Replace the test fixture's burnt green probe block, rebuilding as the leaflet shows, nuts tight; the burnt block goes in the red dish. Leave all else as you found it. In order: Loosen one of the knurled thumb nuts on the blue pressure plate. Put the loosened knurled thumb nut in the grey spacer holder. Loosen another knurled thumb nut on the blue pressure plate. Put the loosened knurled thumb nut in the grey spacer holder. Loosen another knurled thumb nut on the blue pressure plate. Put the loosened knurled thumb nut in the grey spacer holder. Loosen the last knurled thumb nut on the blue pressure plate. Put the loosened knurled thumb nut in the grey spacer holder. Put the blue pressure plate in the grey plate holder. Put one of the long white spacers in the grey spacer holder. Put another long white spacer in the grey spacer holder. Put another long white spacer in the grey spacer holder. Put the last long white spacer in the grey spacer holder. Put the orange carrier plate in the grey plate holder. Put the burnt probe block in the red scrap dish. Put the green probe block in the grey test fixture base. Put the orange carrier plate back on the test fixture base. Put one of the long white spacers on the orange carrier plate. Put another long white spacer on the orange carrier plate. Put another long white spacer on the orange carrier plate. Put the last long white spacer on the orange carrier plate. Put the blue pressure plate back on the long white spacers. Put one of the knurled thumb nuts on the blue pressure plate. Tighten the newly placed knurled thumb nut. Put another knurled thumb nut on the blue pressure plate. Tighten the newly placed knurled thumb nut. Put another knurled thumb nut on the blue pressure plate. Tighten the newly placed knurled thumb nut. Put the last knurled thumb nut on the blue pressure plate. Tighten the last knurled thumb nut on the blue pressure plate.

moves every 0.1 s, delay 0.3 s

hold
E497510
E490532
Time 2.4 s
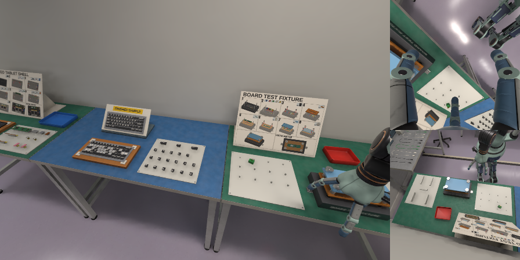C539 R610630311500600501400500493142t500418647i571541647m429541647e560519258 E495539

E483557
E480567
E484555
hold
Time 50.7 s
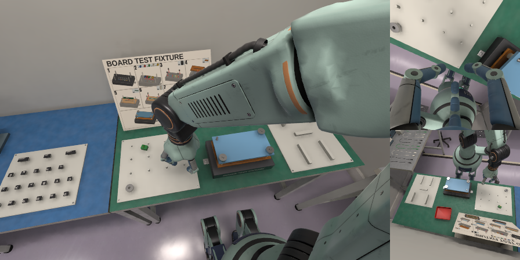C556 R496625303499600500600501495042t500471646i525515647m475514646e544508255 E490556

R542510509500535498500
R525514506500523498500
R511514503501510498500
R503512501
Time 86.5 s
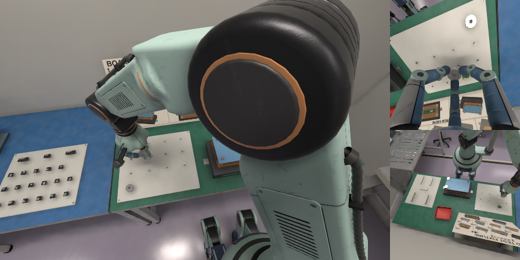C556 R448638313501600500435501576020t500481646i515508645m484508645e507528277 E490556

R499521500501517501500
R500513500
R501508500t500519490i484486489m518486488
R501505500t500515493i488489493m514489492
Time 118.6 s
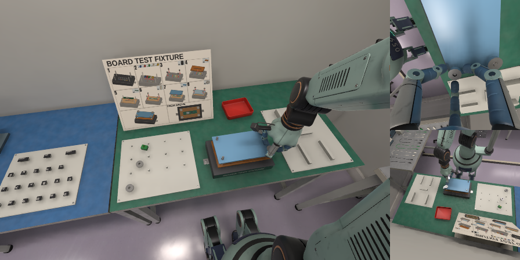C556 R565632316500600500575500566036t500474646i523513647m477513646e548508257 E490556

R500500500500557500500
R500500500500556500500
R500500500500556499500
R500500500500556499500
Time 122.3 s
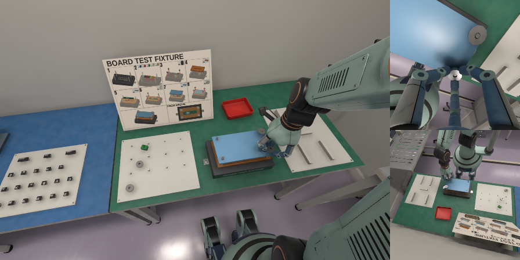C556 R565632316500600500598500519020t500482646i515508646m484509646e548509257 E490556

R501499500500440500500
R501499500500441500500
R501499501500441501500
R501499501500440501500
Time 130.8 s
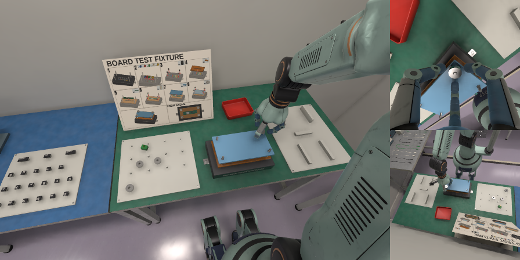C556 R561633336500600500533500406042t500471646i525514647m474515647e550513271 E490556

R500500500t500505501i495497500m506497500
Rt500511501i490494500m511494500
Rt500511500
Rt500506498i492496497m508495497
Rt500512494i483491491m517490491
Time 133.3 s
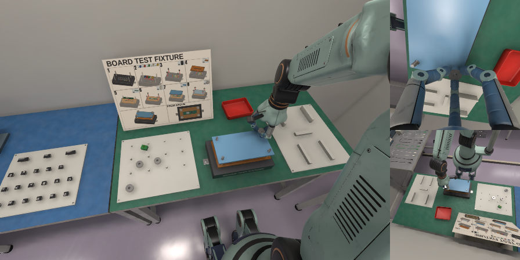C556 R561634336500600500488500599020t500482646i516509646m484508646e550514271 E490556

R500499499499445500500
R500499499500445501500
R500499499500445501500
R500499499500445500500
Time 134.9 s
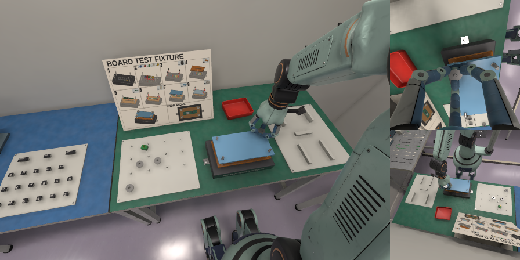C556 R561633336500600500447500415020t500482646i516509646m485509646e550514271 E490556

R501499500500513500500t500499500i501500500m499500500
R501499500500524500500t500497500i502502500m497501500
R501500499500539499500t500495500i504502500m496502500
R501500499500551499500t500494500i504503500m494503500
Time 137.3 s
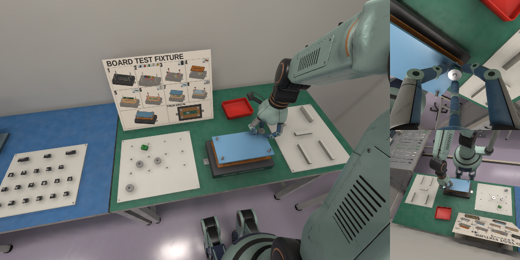C556 R561633336500600500600500503036t500474646i523513647m477513647e550514271 E490556

R500500500500556499500
R500500500500553499500
R500500500500534500500
R500500500500512500500
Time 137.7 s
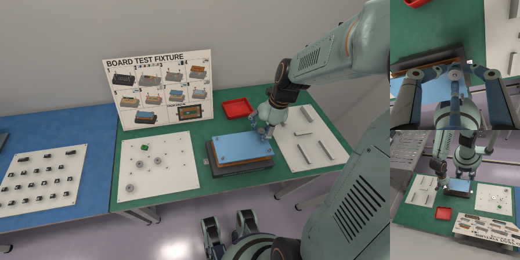C556 R561633336500600500568500427036t500474646i523513647m477513647e550514271 E490556

R500500500
hold
Rt500505501i495498500m504497500
Rt500509501
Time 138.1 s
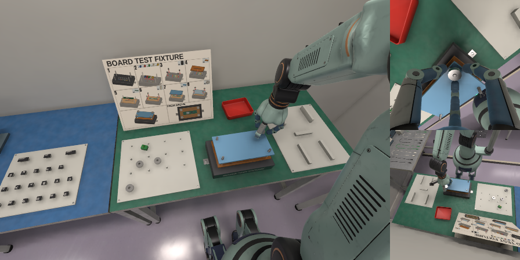C556 R561633336500600500533500406036t500474646i523513647m477513647e550514271 E490556

Rt500504500i495498500m504497500
Rt500505500i495497500m505498500
Rt500501500m505498500
Rt500509497i491495496m509495496
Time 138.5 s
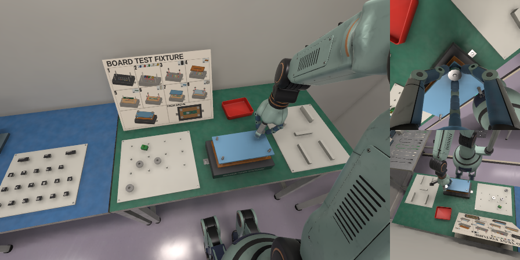C556 R561633336500600500533500406027t500480647i519511647m480511647e550514271 E490556

Rt500515493i483490490m517490490
Rt500518491i481489487m519489488
R500500500500496500500t500516492i483490489m517489489
R500499500500475500500t500516492i482489489m517488489
R500499500500453500500t500518490i480487487m520487487
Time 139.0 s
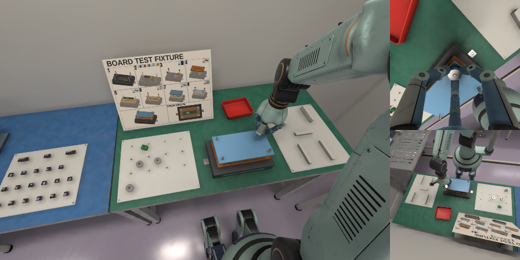C556 R561633336500600500533500406021t500482647i516510646m484510646e550514271 E490556

R500499500500443501500t500520489i478485485m523486485
R500499500500441501500t500521488i478484484m524486484
R500499500500441500500
R500499500500441500500
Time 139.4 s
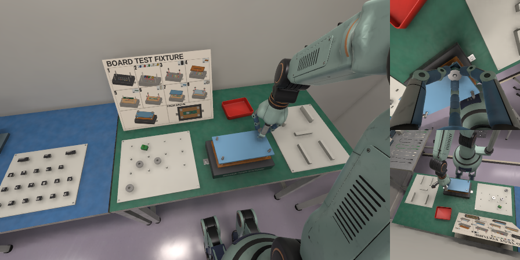C556 R561633336500600500573500431020t500482646i515510646m483509646e550514272 E490556

R500499500500440501500
R501499500500440501500
R501499500500440501500
R500499500500441500500
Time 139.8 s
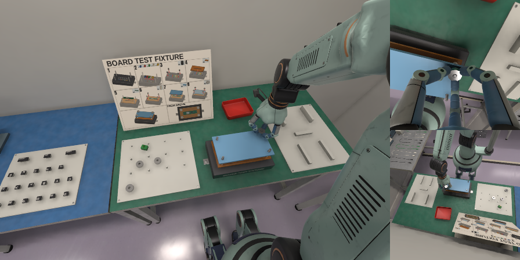C556 R561633336500600500599500514020t500482646i514510646m484510646e550514271 E490556

R500499500500441500500
R501499500500440501500
R501499500500440501500i479483485
R501499500500440500500
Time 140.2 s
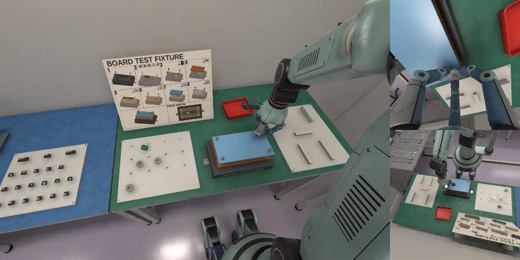C556 R561633336500600500551500586020t500482646i515510646m484509646e550514271 E490556

R501499500500441500500
R500499500500440501500
R501499500500441501500
R501499500500441500500
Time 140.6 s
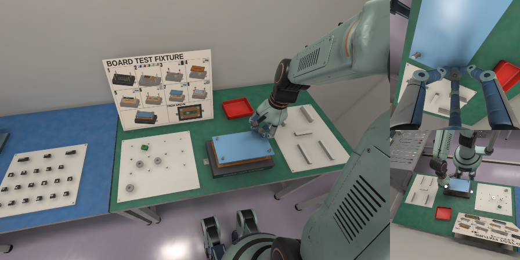C556 R561633336500600500476500597020t500482646i515509646m484510646e550514271 E490556

R500499500500440500500i478483484m522485485
R500499500500441500500
R500499500500440500500
R500499500500441501500
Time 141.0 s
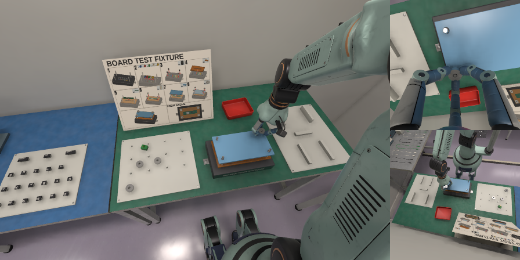C556 R561633336500600500405500531020t500482646i515510646m484510646e550514271 E490556

R500499500500441501500
R500499500500445500500
R500499500500465500500
R500499500500488500500
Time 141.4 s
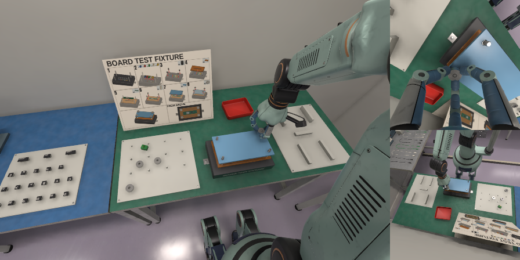C556 R561633336500600499416500445020t500482646i515509646m484510646e550514271 E490556

hold
Rm522484485
hold
hold
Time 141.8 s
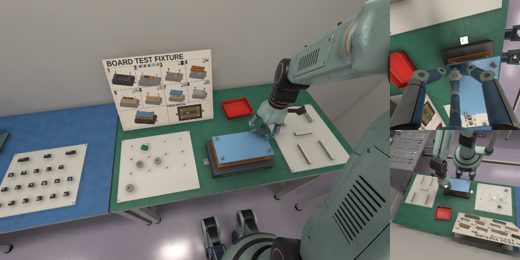C556 R561633336500600500447500415020t500482646i515509646m484510646e550514271 E490556

hold
R500498501
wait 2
Rt500511495i488491493m511491494
R500498500500503500500t500499500i499500500m501500500
R500498500500512500500t500498500i502501500m498501500
R500499500500523500500t500496500i503502500m497502500
R500500500500538500500t500495500i505503500m495502500
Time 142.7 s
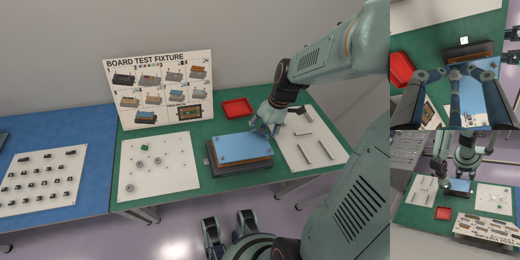C556 R561633336500600499445500416022t500481646i516510646m483510646e550514271 E490556

R500500500500551500500t500494500i505503500m495502500
R500500500500555499500t500496500i504502500m497501500
R500500500500558499500t500499500
R500500500500558500500
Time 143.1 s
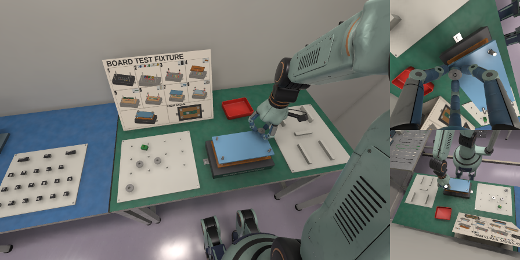C556 R561633336500600500410500456033t500475647i521513647m479513646e550513271 E490556

R500500500500557500500
R500500500500557499500
R500500500500556499500
R500500500500556500500
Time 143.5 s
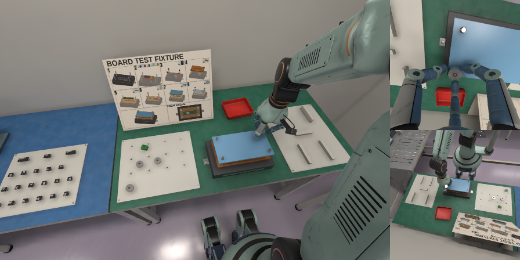C556 R561633336500600500409500541036t500474647i523513646m478513646e550513271 E490556

R500500500500557500500
R500500500500557500500
R500500500500557500500
R501500500500557499500
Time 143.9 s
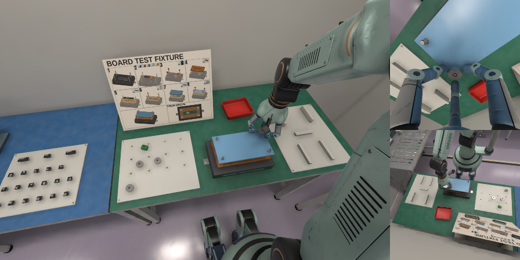C556 R561633336500600500460500592036t500474647i523513646m478513646e550513271 E490556

R500500500500557499500
R500500500500557500500
R500500500500557500500
R500500500500557499500
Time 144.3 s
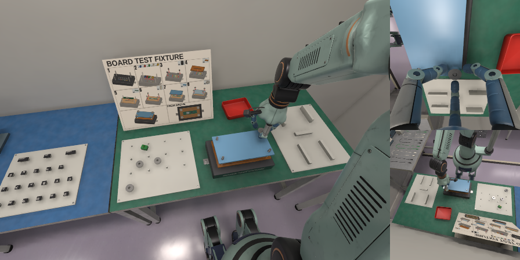C556 R561633336500600500554500584036t500474647i523513646m478513646e550513271 E490556

R500500500500557499500
R500500500500557500500
R500500500501558500500
R500500500500557499500
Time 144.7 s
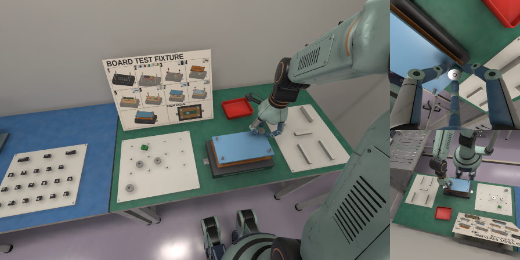C556 R561633336500600499599500515036t500474647i523513646m478513646e550513271 E490556

R500500500500556499500
R500500500500557499500
R500500500500554500500
R500500500500533500500
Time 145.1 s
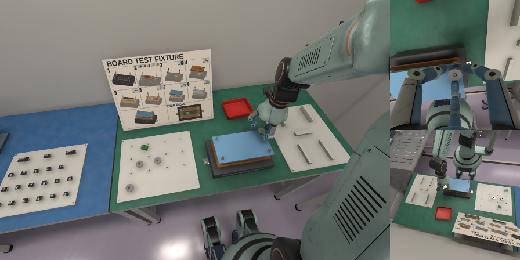C556 R561633336500600500576500434036t500474647i523513646m478513646e550513271 E490556

R500500500500512500500
hold
hold
hold
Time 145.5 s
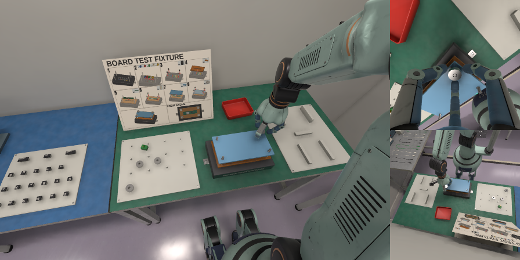C556 R561633336500600500533500406036t500474647i523513646m478513646e550513271 E490556

hold
R500501500
hold
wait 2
Rt500505500i496497500m504498500
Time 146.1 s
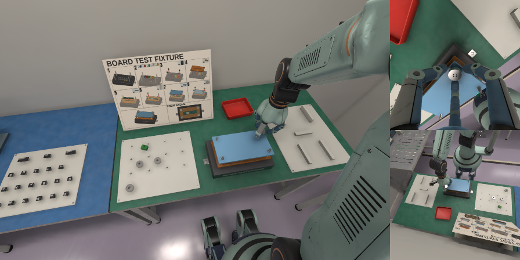C556 R561633336500600500533500406036t500474647i523513646m478513646e550513271 E490556

hold
Rt500505500
Rt500505500i496498500m504498500
Ri496498500m504498500
Rt500501500i498499500m502499500
Rt500508496i490494495m509494495
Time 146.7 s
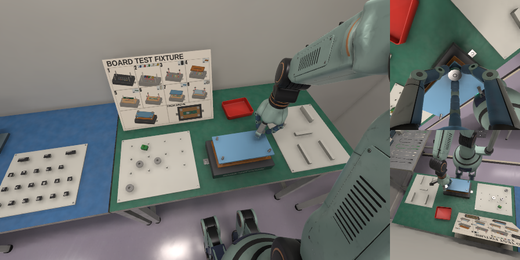C556 R561633336500600500533500406027t500480647i519511646m481511646e550513271 E490556

Rt500516492i481489489m519489489
Rt500521488i475485483m525485483
hold
R500499500500486500500
R500499500500463500500
